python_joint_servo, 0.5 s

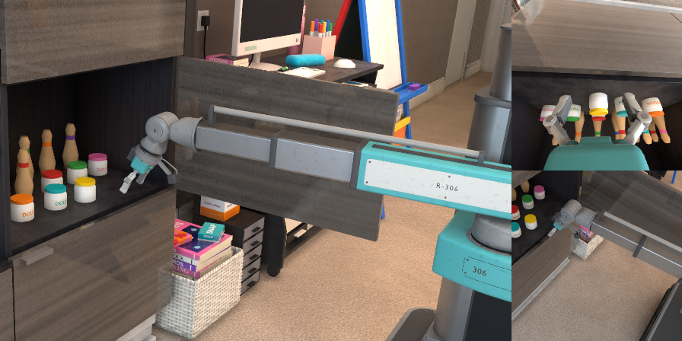R joints 82 174 174 0 -64 0, 180 -905 582, 6 -43 -90, 99 14 0, 70. Torso joints 258. Camera 1506 138 1207, -84 -44 -31, -48 87 8
arm.servo_j([1.428, 0.174, 0.174, 0.000, -1.118, -0.002])
arm.gripper.move(0.070)
torso.move(0.258)

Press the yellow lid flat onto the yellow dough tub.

arm.servo_j([1.428, 0.171, 0.171, 0.000, -1.141, -0.002])
